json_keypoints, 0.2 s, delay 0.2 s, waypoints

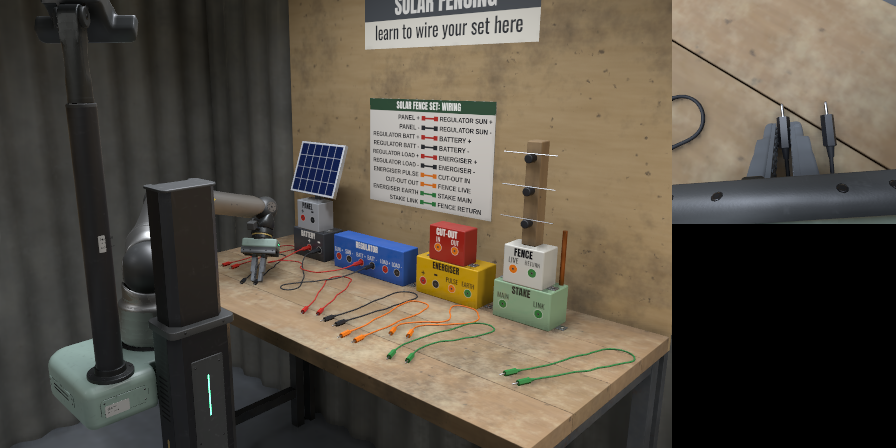R 295 -468 16, -29 41 -86, 81 59 0, 12. Base. Camera -1193 587 630, 71 -66 -24, -68 -73 -1
{"arm": {"points": [330.8, -517.0, 119.7, 282.6, -477.4, 16.0, 308.3, -458.6, 16.1]}, "base": [0.0, 0.0, 0.000]}

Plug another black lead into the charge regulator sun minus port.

{"arm": {"points": [328.7, -519.0, 127.7, 285.9, -475.3, 24.0, 302.2, -463.7, 24.1]}, "base": [-0.1, 0.0, 0.000]}
